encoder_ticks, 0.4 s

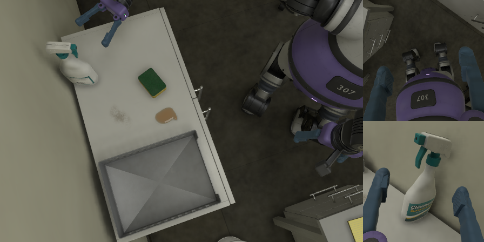R joints -49 57 64 83 -52 26 -60, 382 -799 213, 97 -24 -10, -24 -97 0, 96. L joints 107 -4 -75 71 -78 108 -101, 439 -76 311, 0 0 -100, 0 -100 0, 100. Torso joints 180. Camera 683 -347 1046, -20 -9 -98, -44 90 0
1494,2699,2776,2995,1456,2339,1366,96,3266,2005,1193,2857,1164,3276,901,100,180

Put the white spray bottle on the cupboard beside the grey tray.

1775,2816,2518,2719,1576,2461,1190,86,3266,2004,1193,2857,1165,3277,901,100,179
